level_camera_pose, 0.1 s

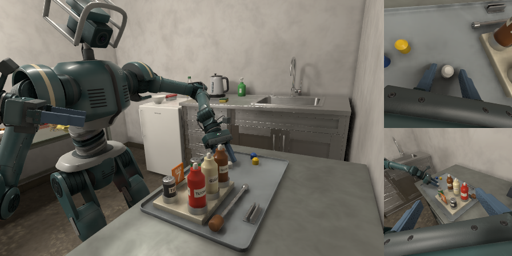R -261 100 488, 88 29 38, 42 -7 -91, 110. L 117 360 780, 33 74 -58, -87 0 -50, 46. Base. Camera 390, -2 27 96, 100 6 0
R435525372588529538542493409110 L529590445533574442413500450046 B500500500

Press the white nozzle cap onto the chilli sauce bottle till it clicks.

L530592444534574442413500450046
